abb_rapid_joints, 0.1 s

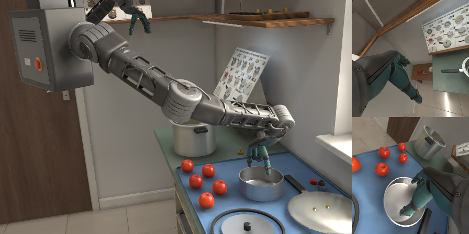R joints 21 56 -21 53 94 -79 -102, 445 -569 107, -3 -10 -99, 27 96 -10, 60, tips 15 -4 124, 16 99 125, 6 43 77, -10 40 67. L joints 72 46 -39 103 57 -102 37, 579 264 563, 0 0 -100, -100 0 0, 96, tips 15 12 123, 21 -106 124, 4 -106 125, -13 -107 122. Torso joints 564. Base. Camera -531 -1239 687, 63 71 -31, 74 -67 -6
T_ROB_R: MoveAbsJ [20.6,56.2,-20.7,53.5,93.6,-79.5,-101.9], vmax, fine, tool0;
T_ROB_R: g_MoveTo 60.2;
T_ROB_R: Set_thumb [15.4,-4.3,124.0];
T_ROB_R: Set_index [15.8,98.6,125.4];
T_ROB_R: Set_middle [6.0,43.2,77.1];
T_ROB_R: Set_ring [-9.9,39.7,66.7];
T_ROB_L: MoveAbsJ [72.4,46.2,-39.3,103.4,57.1,-101.8,37.3], vmax, fine, tool0;
T_ROB_L: g_MoveTo 96.0;
T_ROB_L: Set_thumb [15.0,12.0,123.1];
T_ROB_L: Set_index [21.1,-105.6,124.2];
T_ROB_L: Set_middle [4.0,-106.2,125.3];
T_ROB_L: Set_ring [-12.6,-106.9,121.5];
Set_torso [563.6];
Set_base [0.0,0.0,0.0];

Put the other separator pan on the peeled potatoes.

T_ROB_R: g_MoveTo 82.1;
T_ROB_R: Set_thumb [15.4,-11.1,123.0];
T_ROB_R: Set_index [20.3,105.0,124.4];
T_ROB_R: Set_middle [4.0,81.6,120.8];
T_ROB_R: Set_ring [-12.4,67.9,113.7];
Set_base [-0.2,0.1,0.0];
